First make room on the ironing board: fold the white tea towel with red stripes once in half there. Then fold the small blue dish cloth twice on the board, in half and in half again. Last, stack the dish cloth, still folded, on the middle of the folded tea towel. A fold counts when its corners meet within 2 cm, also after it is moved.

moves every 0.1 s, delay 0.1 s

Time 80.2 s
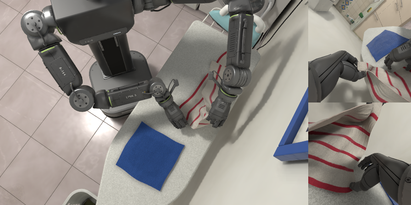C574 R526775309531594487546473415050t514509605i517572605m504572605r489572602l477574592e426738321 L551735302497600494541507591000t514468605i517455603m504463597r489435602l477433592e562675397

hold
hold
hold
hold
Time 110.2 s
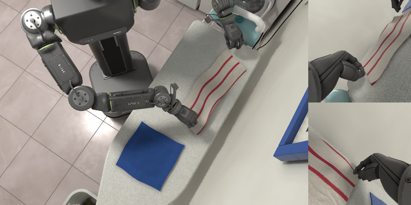C574 R538766305529594483581466453000t513548601i522541605m504537601r489542603l477544592e430726318 L585767391516594470456534583000t515465603i517457602m504462598r489436602l476434592e535692475

hold
hold
R495498499500503500500t495488503i501504501m499507503r500503500l499503501 L495497492501503500500t498512501i500489503m499486507r500509500l500510500
R489496497501507501500t495474505i502514503m498521505r500512501l497512502 L490495483502505500500t498517501i500483503m499481507r500503500l500504500e509499494
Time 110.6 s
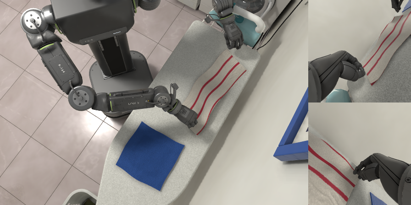C574 R538766305529594483581467452000t513548600i522541605m504537601r489543603l477545592e430726318 L585767391516594470456534583000t514467604i517455602m504459600r489438603l476436592e535692475

R482493494502512502500t495460505i502531502m498532504r499528501l498527501e493497494 L483491468503509500500t498521501i500479503m500480506r500496500l501496500e519493487
R476491492503515503500t495458503i501531500m498534502r500529500l501528498e491496493 L478489457503511501500t499520500i500481501m500482502r500488500l501487500
R471489490504518503500t499474499i500522498m501520499l503517497e490495492 L474487448504513501500t500518500i500483500m500479501r500484500l500485499
R469489489504520503500t501488498i499510498m502511499r501510498l502509497e490496493 L473486444505514501500m500484500
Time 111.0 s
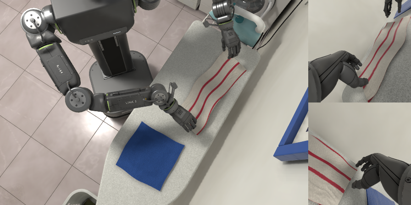C574 R530764302524595482573470438056t508505605i524574606m502573604r489573603l476572593e427725315 L578764378512595473467530589048t512492605i517429606m503433606r489429603l477426592e542689469

R469489488504520504500t502496499i497504499m501504500e491494493 L472486443505515501500
R469489489504520504500t502499500i496501500e494490493 L471486443505516501500
R469489489504521504500t502500500m500500501l500503499e494484492 L471486443504516501500
R468488489504521504500i498500500e495477491 L471486443504515501500
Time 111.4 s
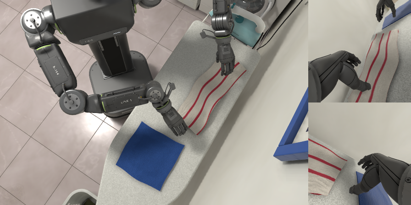C574 R519760298516597482556476421063t510501604i520578606m503577604r490577602l477577591e423722313 L568759358506597478484523596062t513498605i517424605m503424605r489423603l476422591e554685454

R469489489504520504500e496467490 L471486443504515501500
R469490489504520504500t501500500e498452490 L470487443504515501500e527522456
R470491489504520503500i499499500e501443493 L469488443504515501500
R470492488504521502500t501500500 L469491443504514502500
